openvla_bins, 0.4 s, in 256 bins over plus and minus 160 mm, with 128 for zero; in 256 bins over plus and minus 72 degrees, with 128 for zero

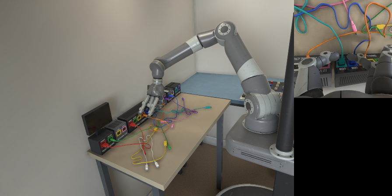R 52 77 1324, -5 95 30, -56 22 -80, 21, tips 0 -23 158, 30 121 160, 0 22 159, -30 125 157. Base. Camera 653, -13 -91 -40

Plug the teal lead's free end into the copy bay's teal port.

128 112 119 128 128 128 38 128 132 128 128 128 129 128 122 129 128 128 128 128 128 128
